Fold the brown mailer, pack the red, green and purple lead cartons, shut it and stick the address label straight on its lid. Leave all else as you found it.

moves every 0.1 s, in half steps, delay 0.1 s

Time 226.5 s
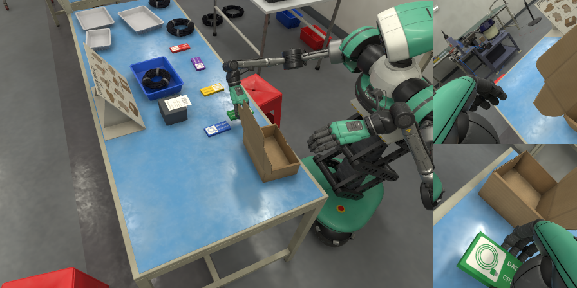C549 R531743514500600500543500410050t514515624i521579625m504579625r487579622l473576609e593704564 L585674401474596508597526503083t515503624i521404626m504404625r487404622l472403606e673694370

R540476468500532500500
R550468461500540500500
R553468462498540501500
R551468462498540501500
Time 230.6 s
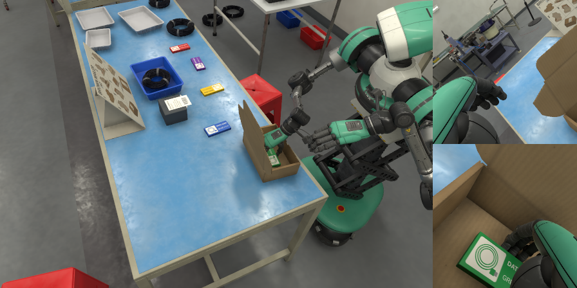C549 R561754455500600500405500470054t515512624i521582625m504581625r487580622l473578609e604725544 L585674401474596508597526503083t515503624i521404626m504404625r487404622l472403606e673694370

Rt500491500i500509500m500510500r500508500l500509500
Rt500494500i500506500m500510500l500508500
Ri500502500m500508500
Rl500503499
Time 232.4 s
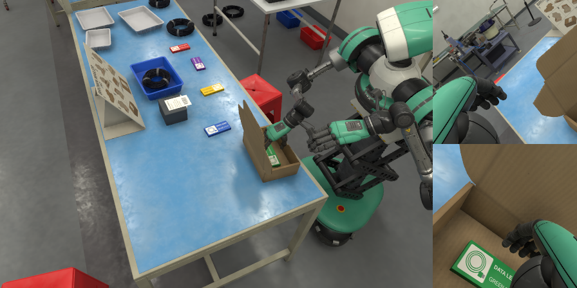C549 R562743455500600500405499470069t515505624i521589625m504589625r487589622l473589609e601721542 L585674401474596508597526503083t515503624i521404626m504404625r487404622l472403606e673694370

R465434572495492504500t500498500i500502500m500503500r500503500l499505498
R451450596492490507500t500496500i500504500m500505500r500505500l499506498
R449454601492488507500
R449464601492488507500
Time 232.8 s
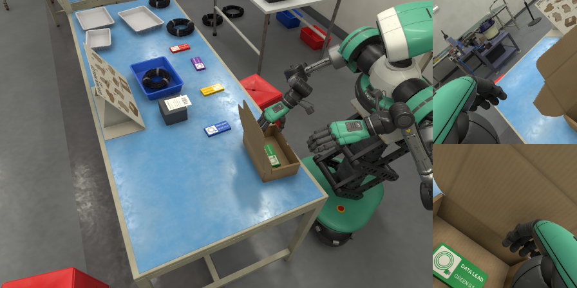C549 R559727465497600497406497466071t515504624i521590625m504590625r487590622l473590609e598717552 L585674401474596508597526503083t515503624i521404626m504404625r487404622l472403606e673694370

R447476601492488507500
R447494603492490507500
R446508606492490507500
R446516606492488507500e548482596
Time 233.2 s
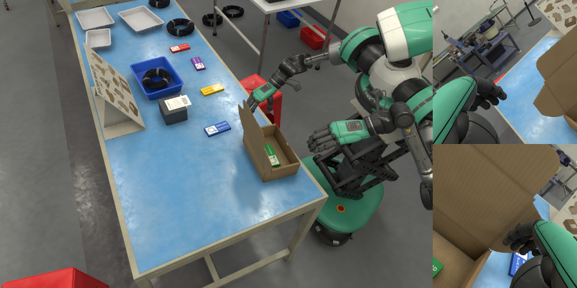C549 R546720488492599490410489458077t515501624i521593625m504593625r487594622l472595607e603715572 L585674401474596508597526503083t515503624i521404626m504404625r487404622l472403606e673694370

R450518598492490507500
R468512563495494504500
R489506525
hold
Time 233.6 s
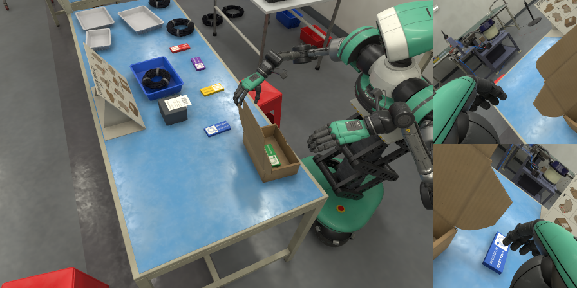C549 R537723506489598484413483453077t515501624i521593625m504593625r487594622l472595607e612712588 L585673401474596508597526503083t515503624i521404626m504404625r487404622l472403606e673694370

hold
hold
hold
B501498499
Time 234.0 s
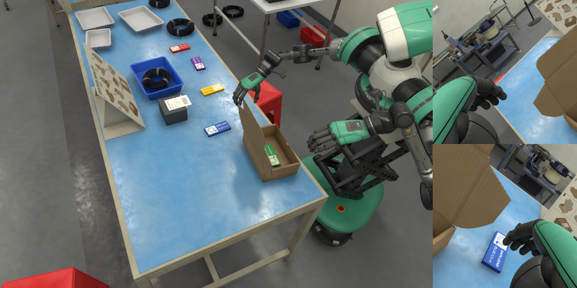C549 R537724507489598484414483452077t515501624i521593625m504593625r487594622l472595607e612712588 L585674401474596508597526503083t515503624i521404626m504404625r487404622l472403606e673694370

B506491495
B513480488
B519469482
B525460477
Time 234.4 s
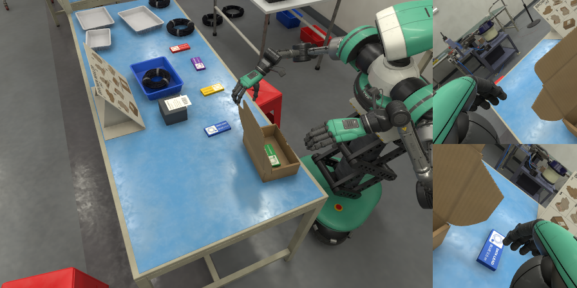C549 R534723512488598485413483454077t515501624i521593625m504593625r487594622l472595607e610712593 L581673405474596509596526502083t515503624i521404626m504404625r487404622l472403606e668694373

B529453473
R499500503498500501500 B532448469
R500500500 B534444468
B535443467
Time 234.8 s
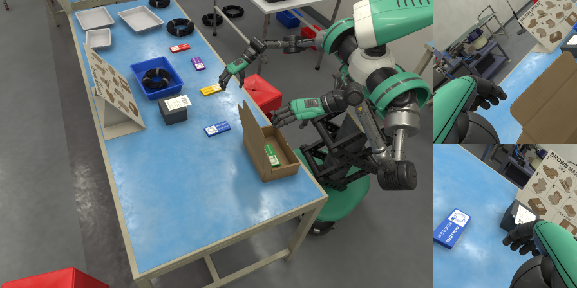C549 R519724539488598485410483461077t515501624i521593625m504593625r487594622l472595607e601712613 L557674429475596511596526494083t515503624i521404626m504404625r487404622l472403606e642694390

B534444468
B532447469
B529453473
B524461477
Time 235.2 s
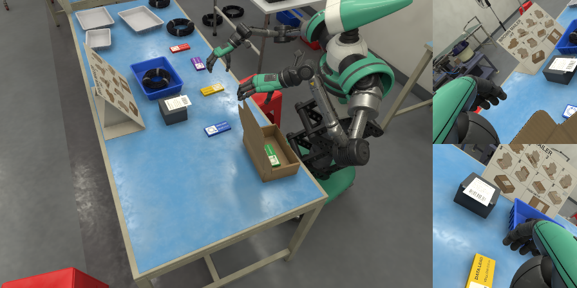C549 R503724574486598486407482469077t515501624i521593625m504593625r487594622l472595607e593712640 L532674461476596513596526485083t515503624i521404626m504404625r487404622l472403606e613694413

B519471483
B513481489
hold
hold
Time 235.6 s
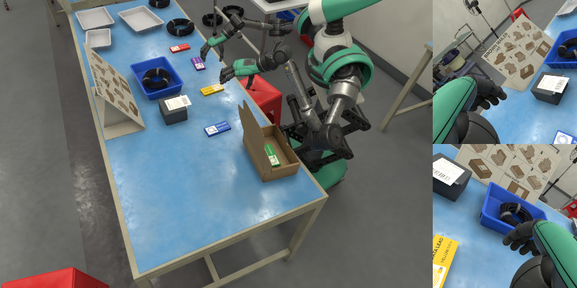C549 R496724594486598486405482474077t515501624i521593625m504593625r487594622l472595607e589712655 L518674480477596514595525480083t515503624i521404626m504404625r487404622l472403606e597694428

hold
hold
hold
hold
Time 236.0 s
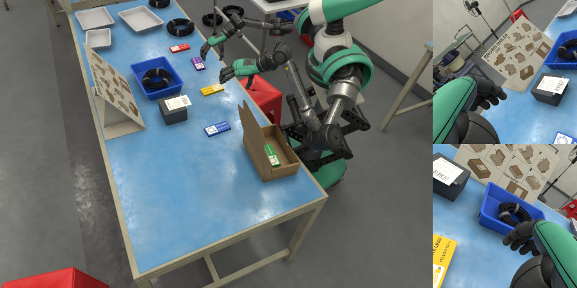C549 R497723593485598487405482474077t515501624i521593625m504593625r487594622l472595607e589712655 L519673479477596514595526480083t515503624i521404626m504404625r487404622l472403606e596694428

hold
hold
hold
hold
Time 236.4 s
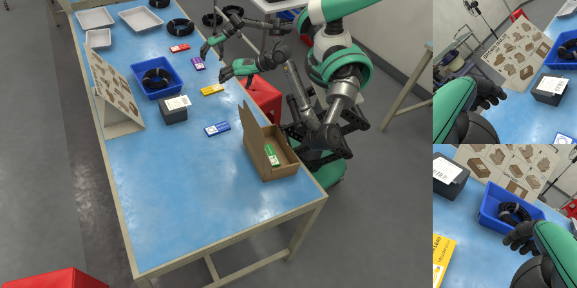C549 R496724594485598487405482474077t515501624i521593625m504593625r487594622l472595607e589712655 L518674480477596514595526480083t515503624i521404626m504404625r487404622l472403606e596694428

hold
R485506537503498497500
R469512573508494493500
R459516593510492491500
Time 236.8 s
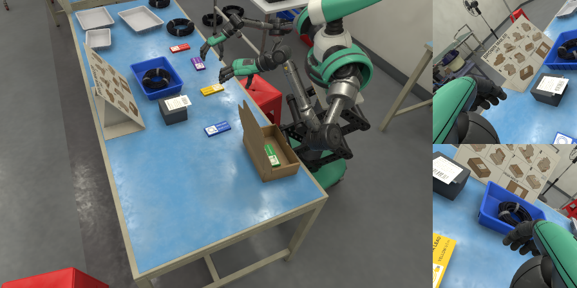C549 R495724596486598488405483474077t515501624i521593625m504593625r487594622l472595607e589712656 L518674479477596514595526480083t515503624i521404626m504404625r487404622l472403606e597694428

R459516593510492491500
R461516593510494491500
R461516593510494491500
R460516591510494491500
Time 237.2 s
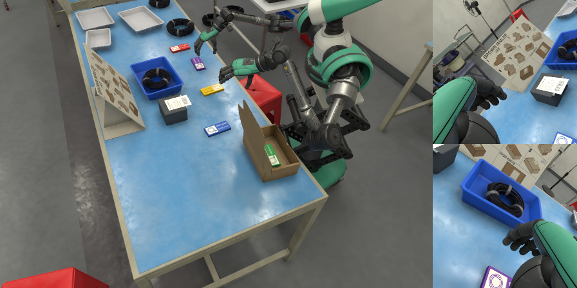C549 R487728616494600494406492468077t515501624i521593625m504593625r487594622l472595607e587708657 L518674480477596514595526480083t515503624i521404626m504404625r487404622l472403606e597694428

R464516583510494492500
R477510554507496496500
hold
R501498502
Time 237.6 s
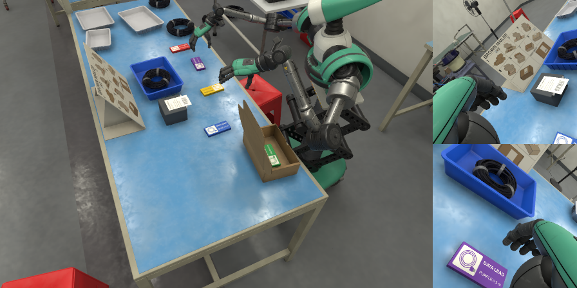C549 R480731632500600499407500463077t515501624i521593625m504593625r487594622l472595607e582705655 L518674480477596514595526480083t515503624i521404626m504404625r487404622l472403606e597694428

hold
hold
hold
R484534488500502500500t500502500i500499500m500499500r500498500l500498501
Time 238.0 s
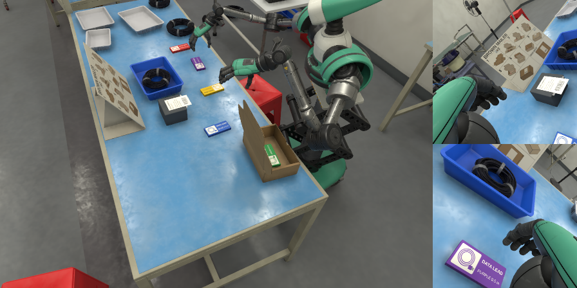C549 R480731633500600500407500463077t515501624i521593625m504593625r487594622l472595607e582705655 L518674480477596514595526480083t515503624i521404626m504404625r487404622l472403606e597694428

R472570478t500507500i500496500m500498500r500496500l500496501
R474592477502502499500t500504500m500495500
R486590488t500505500i500497500m500498500
R496580495t500499500m500498500
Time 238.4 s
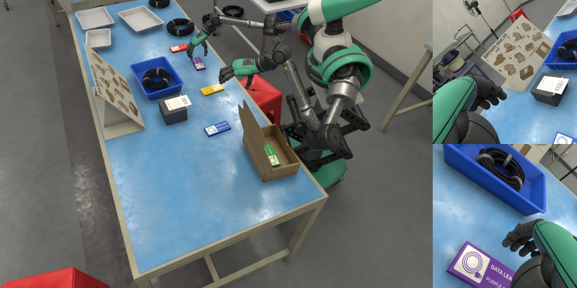C549 R476745629500600500406500465069t515505624i521589625m504590625r487590622l472591608e580709650 L518674479477596514595526480083t515503624i521404626m504404625r487404622l472403606e597694428

R501564497t500499500m500499500
R502536499
hold
hold
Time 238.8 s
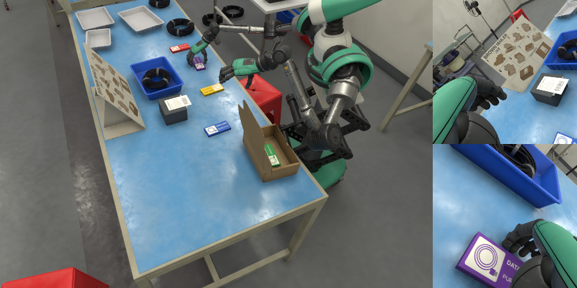C549 R475754629499600500406499465068t515505624i521589625m504589625r487590622l472591608e580713648 L519673480477596514595526480083t515503624i521404626m504404625r487404622l472403606e596694428

Rt500503500i500497500m500497500r500497500l500494501
Rt500508500i500491500m500492500r500492500l500488501
Rt500512500i500488500m500488500r500488500l500487501
Rt500512500i500488500m500488500r500488500l500495500
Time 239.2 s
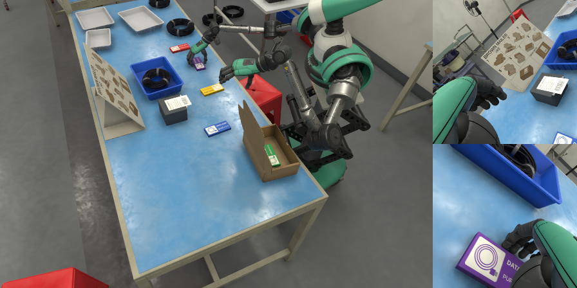C549 R475754629499600500406499465062t515507624i521584625m504585625r487584622l472582609e580713648 L519674479477596514595526480083t515503624i521404626m504404625r487404622l472403606e597694428

Rt500511500i500495500m500495500r500495500l500497500
Rt501499500i500495500m500501500
Rt501506500i500498500m500499500r500499500l500497500
Rt501512499i500494500m500497500
Rt501519498i500492499m500495499r501498499
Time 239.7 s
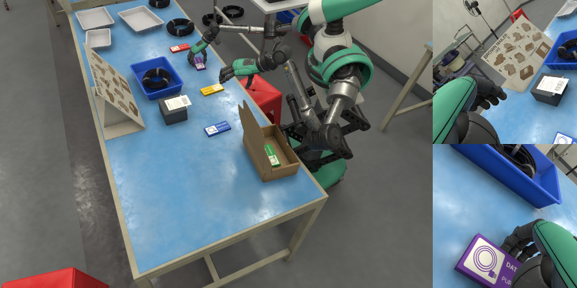C549 R475754629499600500406499465053t515510624i521578625m504578625r487577622l472576609e580713648 L519674479477596514595526480083t515503624i521404626m504404625r487404622l472403606e597694428

Rr501497499
Rt501519498i500489499m500493499l500498500
Rr500498500
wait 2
R501486502
R501460502
